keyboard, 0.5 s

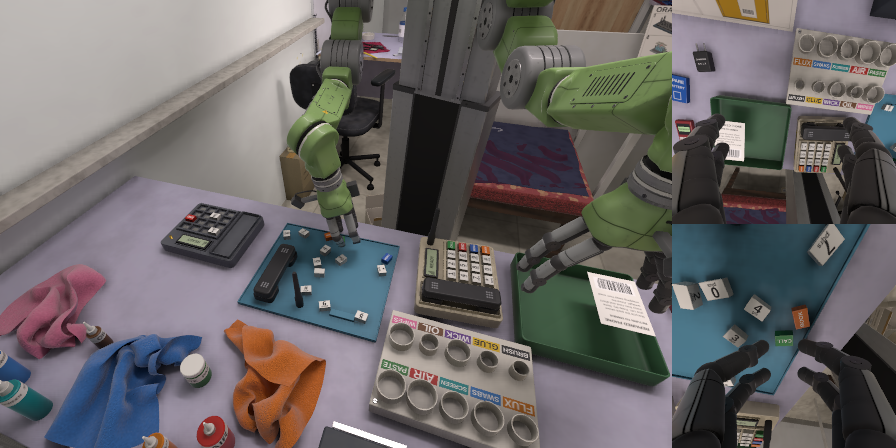R 13 537 554, 25 97 2, -6 -1 100, 31, tips 18 -24 147, 18 24 146, -18 24 147, -18 -24 146. L 324 362 270, 0 100 0, -97 0 22, 126, tips 18 74 147, 18 -74 147, -18 -74 147, -18 74 147. Base. Camera 579, -2 68 74, 100 3 0

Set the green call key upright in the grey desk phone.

R> f13 w1 x10 thumb 0 5 0 index 0 -6 0 middle 0 -6 0 ring 0 6 0
